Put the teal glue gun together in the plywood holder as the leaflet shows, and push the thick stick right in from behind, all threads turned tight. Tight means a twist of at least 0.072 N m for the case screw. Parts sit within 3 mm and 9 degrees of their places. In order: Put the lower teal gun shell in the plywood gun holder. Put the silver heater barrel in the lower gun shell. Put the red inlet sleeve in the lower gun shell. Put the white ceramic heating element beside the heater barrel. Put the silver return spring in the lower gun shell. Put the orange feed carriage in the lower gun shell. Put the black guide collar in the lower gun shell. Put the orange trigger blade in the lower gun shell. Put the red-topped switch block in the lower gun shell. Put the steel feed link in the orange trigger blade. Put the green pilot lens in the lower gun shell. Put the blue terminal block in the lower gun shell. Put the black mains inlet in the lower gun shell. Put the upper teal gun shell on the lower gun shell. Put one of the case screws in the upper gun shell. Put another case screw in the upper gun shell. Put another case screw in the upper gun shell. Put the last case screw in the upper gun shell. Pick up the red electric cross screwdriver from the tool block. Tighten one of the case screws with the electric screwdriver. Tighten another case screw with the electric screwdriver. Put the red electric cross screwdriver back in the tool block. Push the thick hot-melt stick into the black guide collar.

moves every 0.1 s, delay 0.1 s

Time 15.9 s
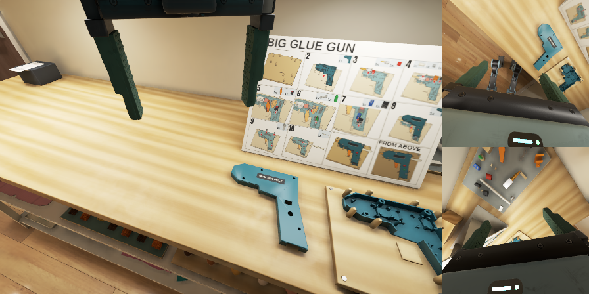C541 R658535324499600500557500418110e635502254 L494524295500600500597500523110e428497265 E487541

R501500500500500499500
R500500500
hold
hold
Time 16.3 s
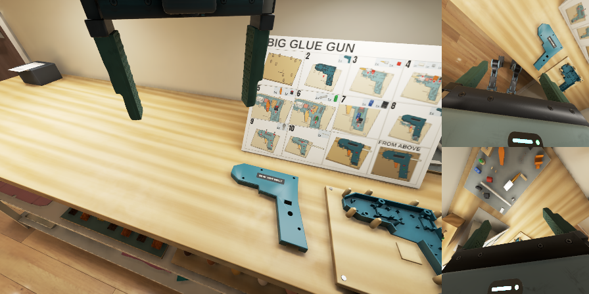C541 R658535324500600500557500418110e635502254 L494524295500600500597500523110e428497265 E487541

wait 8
R500501500500501500460 L499501500
R501507502500506500460 L491503499500498500500
R502514504500512500460 L480507497500497500500
R503526508500521500460 L469511496500495500500
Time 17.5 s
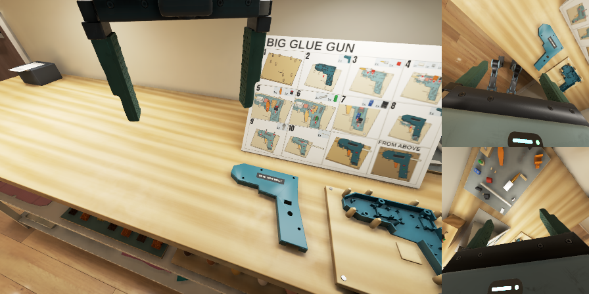C541 R659537325500600500552500414083e635503255 L491525294500600500597500525110e424498265 E487541

R505535511500529500460 L462513495500493500500
R506541513500534500500 L460514494500493500500
R506544514500536500500 L460514494499493500500e462509486
R506543514500535500500 L459514494499493500500
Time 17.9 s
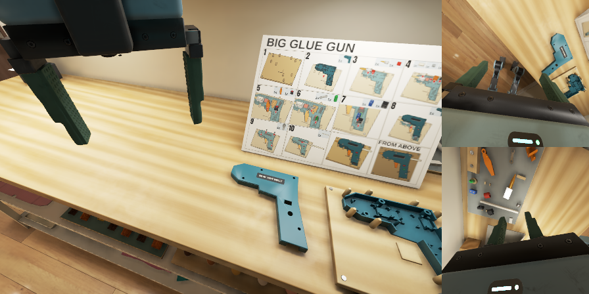C541 R661553330500600499509499400035e637509259 L475532292500600500594500534110e407503260 E487541

R506540513501533500500 L459514494500493500500
R505535510501527499500 L459515494500493500500
R503529507501520499500 L459514494500493501500
R502522504501511500500 L459514494500493501500e470512478
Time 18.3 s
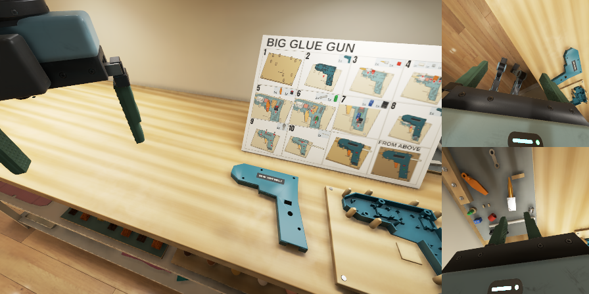C541 R663570335500600500464500407035e637514263 L456538289501600500590499545110e391509252 E487541

R501516502500504500500e500503503 L459514494499493500500e472512475
R500508500500501500500 L459514494499494500500
L459514494500493500500
R500500500 L462513495500493500500
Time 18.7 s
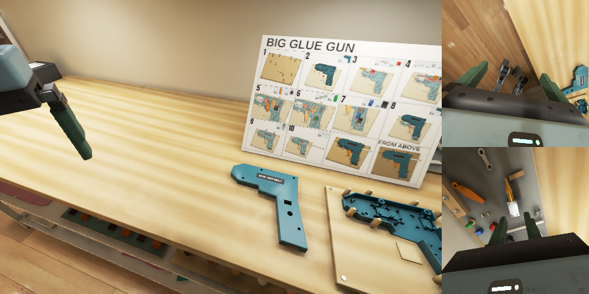C541 R663576336500600500457500409035e637515264 L438544286500600500584500554110e379516241 E487541

L466512495500494501500
L473510497500496501500
L482506497500497500500e492504487
L492502499
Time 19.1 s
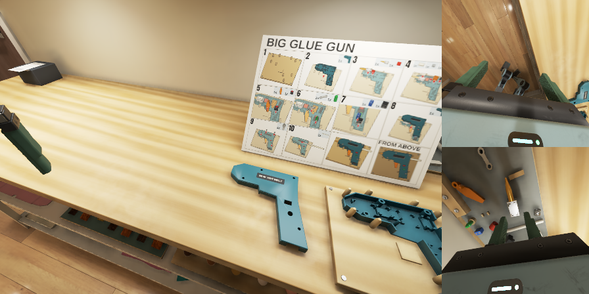C541 R663575336500600500458500409035e637515264 L425549284500600500580500560110e373520233 E487541

L498500500
hold
hold
E492499
E471496
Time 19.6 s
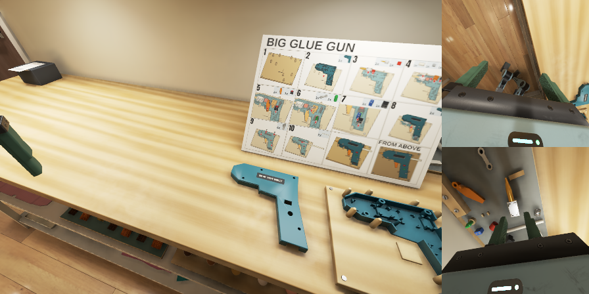C541 R663575336500600500458500409035e637515264 L423549284500600500579500561110e373520232 E487541

E439492
E407488
E381484
E366482
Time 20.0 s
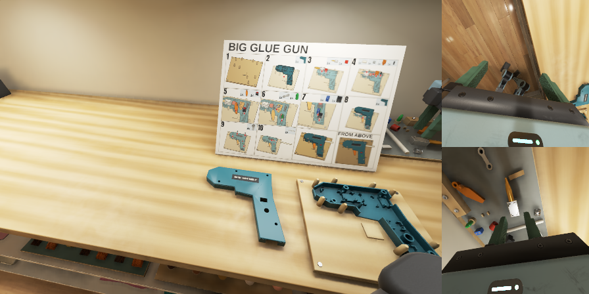C539 R627576376500600500484500401035e622516299 L411550260500600500559500580110e377521196 E471539

E365482
E379484
E405488
E440492
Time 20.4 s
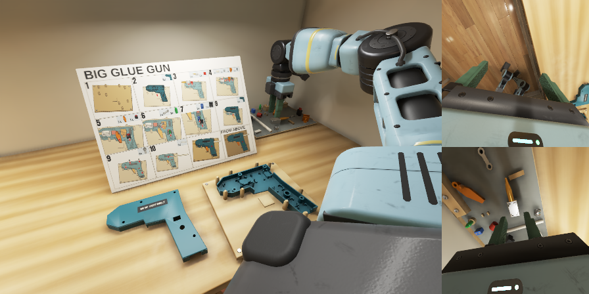C535 R528578420500600500540500408035e565517352 L409552205500600500507500600110e414522133 E438535

hold
hold
hold
hold
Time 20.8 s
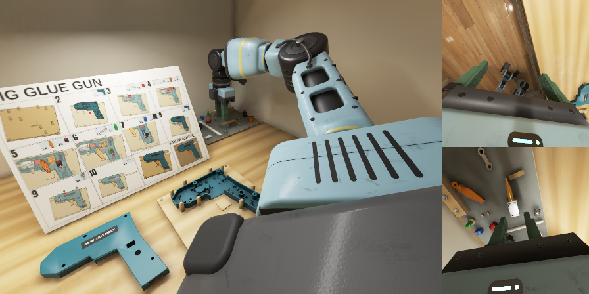C534 R499578421500600500553500415035e546518360 L413552192500600500492500600110e429523121 E430534

hold
hold
R500508500500501500493
R499514501
R499515501
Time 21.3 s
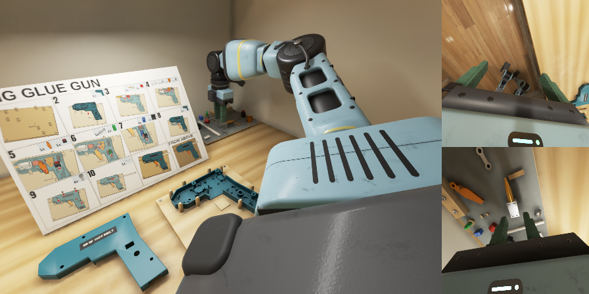C534 R499581422500600500553500415028e545519361 L413552191500600500491500600110e429523121 E430534

R499512500
R500507499
hold
hold
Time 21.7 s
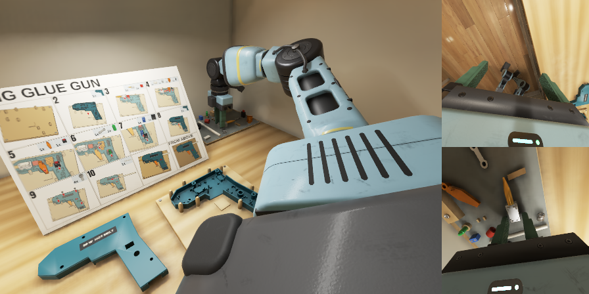C534 R499585421500600500553500415028e545520361 L413552191500600500491500600110e429523121 E430534

R500500501500500500481
hold
R500500500
hold
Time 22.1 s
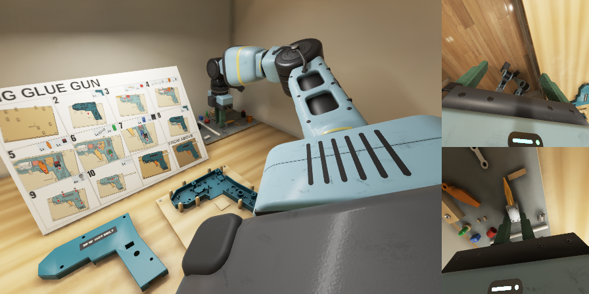C534 R499585422500600500553500415021e545520361 L413552191500600500491500600110e429523121 E430534

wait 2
R500490500
R500479499500499500500
R501472494500495500500
R503472488500489500500e512486494
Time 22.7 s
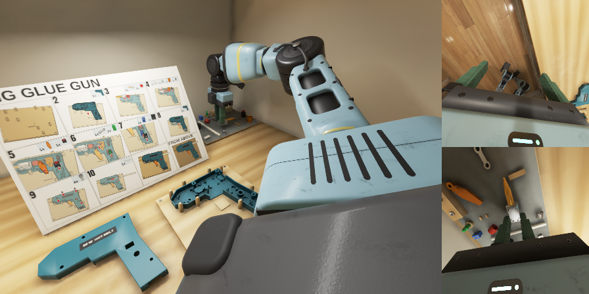C534 R499579421500600500554500416021e547518360 L413552191500600500491500600110e429523121 E430534

R506481478500480500500e520482491
R509491470499473500500e527482488
R512496464499468500500e531484486
R513497459499464499500e533487485
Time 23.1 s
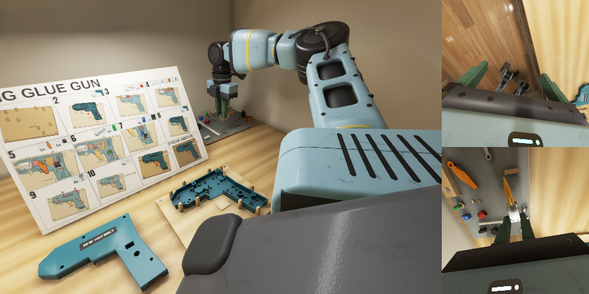C534 R502572411499600500579501438021e558510355 L413552191500600500491500600110e429523121 E430534

R512498457499462499500e533491485
R511497456499460500500e531492484
R510497456499459500500
R508497457500459499500
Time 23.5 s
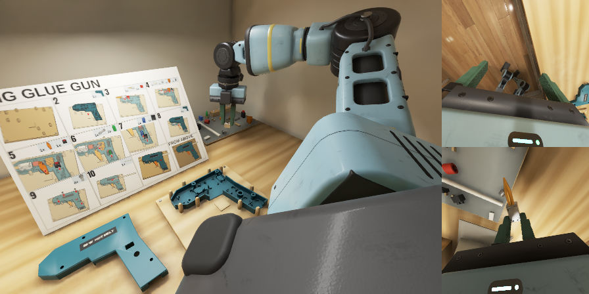C534 R508571392500600500600500493021e572507348 L413553191500600500491500600110e429523121 E430534

R506497458500458499500 L500500500
R505497458499458499500
R502498459499458499500
R498499460499458500500
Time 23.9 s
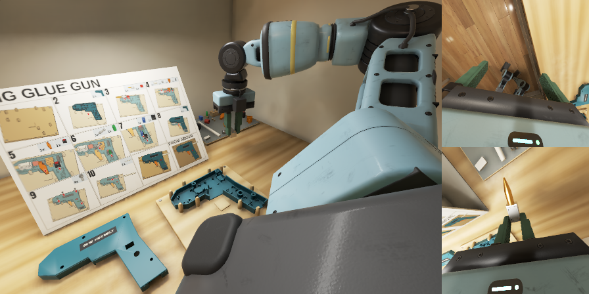C534 R511570373501600500585499553021e581506343 L413553191500600500491500600110e429523121 E430534

R492499461499458500500
R486500461500459500500
R480502463500459500500
R475503464500460500500
